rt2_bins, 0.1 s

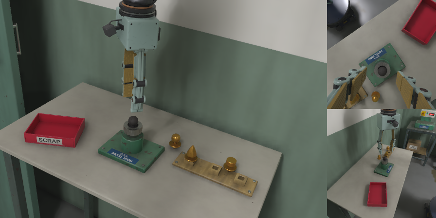R 828 166 206, -1 0 -100, 67 74 -1, 76. Camera 74 -277 713, 77 35 -53, 46 -88 8

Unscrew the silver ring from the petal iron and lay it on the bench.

0 128 128 128 128 128 128 145
